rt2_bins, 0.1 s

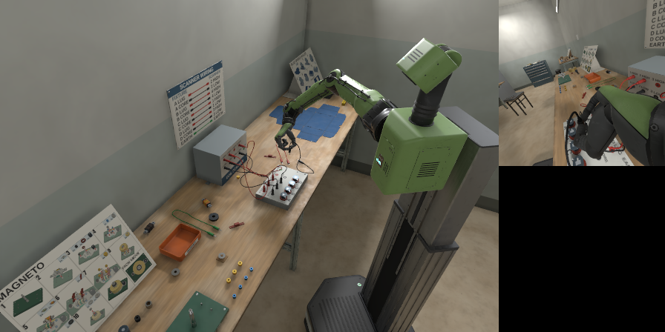R 312 -463 198, -26 70 -66, 94 35 0, 1, tips 18 34 107, 19 56 108, 7 45 63, -10 43 55. Base. Camera 645 751 1059, -9 -79 -61, -99 12 -1

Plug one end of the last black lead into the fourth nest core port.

0 128 129 120 129 129 116 255 128 128 128 128 128 128 128 128 128 128 128 128 128 128 128
